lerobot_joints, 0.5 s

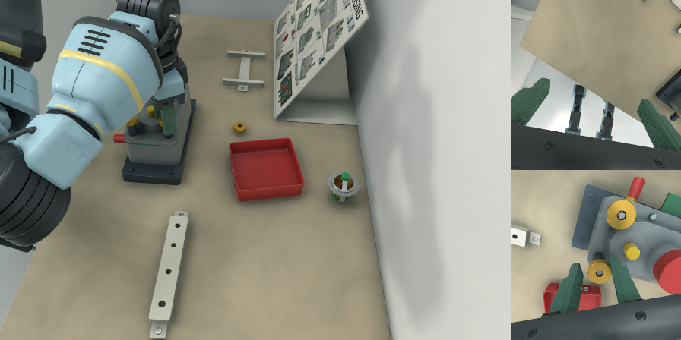R joints -11 111 74 118 116 -105 -138, 406 -344 130, 1 0 -100, -15 99 0, 34. L joints 155 20 -79 85 -62 112 -107, 471 81 234, 0 0 -100, 0 -100 0, 110. Torso joints 274. Base. Camera 338 -941 661, 26 61 -75, 94 -33 5
{"right_j1.pos": -10.7, "right_j2.pos": 111.0, "right_j3.pos": 74.0, "right_j4.pos": 117.9, "right_j5.pos": 115.7, "right_j6.pos": -104.8, "right_j7.pos": -138.5, "right_grip.pos": 31, "left_j1.pos": 154.8, "left_j2.pos": 20.5, "left_j3.pos": -78.8, "left_j4.pos": 85.1, "left_j5.pos": -62.3, "left_j6.pos": 112.0, "left_j7.pos": -107.1, "left_grip.pos": 100, "t1.pos": 273.9, "forward.pos": 0.0, "left.pos": 0.0, "turn_left.pos": 0.0}

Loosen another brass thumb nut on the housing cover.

{"right_j1.pos": -5.6, "right_j2.pos": 111.7, "right_j3.pos": 68.0, "right_j4.pos": 118.0, "right_j5.pos": 116.5, "right_j6.pos": -103.0, "right_j7.pos": -70.7, "right_grip.pos": 31, "left_j1.pos": 154.8, "left_j2.pos": 20.5, "left_j3.pos": -78.8, "left_j4.pos": 85.0, "left_j5.pos": -62.3, "left_j6.pos": 112.1, "left_j7.pos": -107.1, "left_grip.pos": 100, "t1.pos": 273.7, "forward.pos": 0.1, "left.pos": 0.0, "turn_left.pos": 0.0}
